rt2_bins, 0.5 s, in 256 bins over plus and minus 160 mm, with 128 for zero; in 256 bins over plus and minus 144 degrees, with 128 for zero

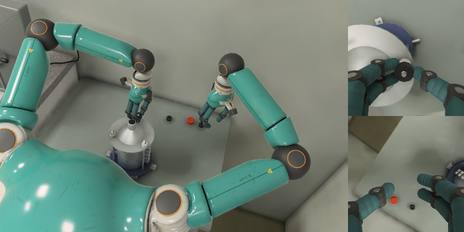R 456 -246 262, 0 0 -100, -73 69 0, 31, tips 0 -25 145, 12 23 146, -12 24 147. L 416 9 202, -4 0 -100, 97 -26 -4, 16, tips 0 17 145, 12 -17 146, -12 -16 146. Base. Camera -238 -270 999, 65 15 -74, 35 -93 12

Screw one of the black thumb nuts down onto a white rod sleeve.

0 128 128 128 128 128 128 193 128 128 128 128 128 128 128 128 128 128 127 128 126 127 73 252 128 128 128 128 128 128 128 128 128 128 128 128
